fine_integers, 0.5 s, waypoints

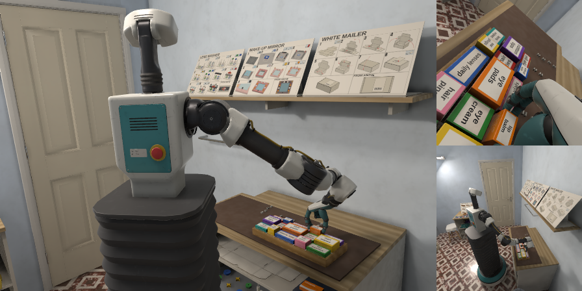R 329 -527 75, -1 1 -100, 63 78 0, 46, tips 16 15 125, 24 76 125, 6 76 126, -10 41 58, -22 41 53. Base. Camera -900 -364 699, 96 18 -21, 17 -98 -6
32883,-52703,7547,-10401,-29524,-102,4562,1553,1535,12478,2369,7605,12534,593,7588,12567,-970,4148,5818,-2178,4095,5268,0,0,0

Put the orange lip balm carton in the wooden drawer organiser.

32878,-52780,6840,-10407,-29542,-77,3101,1523,2190,12357,2391,7329,12543,663,7222,12443,-983,4095,5871,-2108,3960,5388,-46,-60,-8
